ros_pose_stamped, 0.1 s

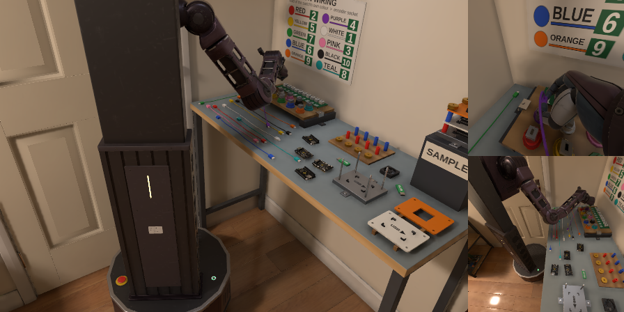R 466 -462 905, 53 27 -80, 51 -86 5, 3, tips 15 28 90, 15 49 92, 5 38 53, -8 36 47, -18 35 42. Base. Camera -1053 -221 1446, 85 -4 -53, -4 -100 1
pose: {position: {x: 0.4663, y: -0.4617, z: 0.9054}, orientation: {x: -0.914, y: -0.256, z: -0.308, w: 0.061}}
gripper: {position: 0.0029}
thumb: {thumb_x: 0.0146, thumb_y: 0.0279, thumb_z: 0.0902}
index: {index_x: 0.0152, index_y: 0.0489, index_z: 0.0923}
middle: {middle_x: 0.0052, middle_y: 0.0380, middle_z: 0.0528}
ring: {ring_x: -0.0085, ring_y: 0.0359, ring_z: 0.0468}
little: {little_x: -0.0183, little_y: 0.0355, little_z: 0.0422}
base: {forward: 0.0000, left: 0.0000, turn_left: 0.000}

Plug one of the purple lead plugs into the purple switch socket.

pose: {position: {x: 0.4747, y: -0.4644, z: 0.8928}, orientation: {x: -0.922, y: -0.230, z: -0.303, w: 0.075}}
gripper: {position: 0.0000}
thumb: {thumb_x: 0.0166, thumb_y: 0.0449, thumb_z: 0.0812}
index: {index_x: 0.0182, index_y: 0.0329, index_z: 0.0813}
middle: {middle_x: 0.0052, middle_y: 0.0380, middle_z: 0.0529}
ring: {ring_x: -0.0090, ring_y: 0.0353, ring_z: 0.0474}
little: {little_x: -0.0180, little_y: 0.0355, little_z: 0.0421}
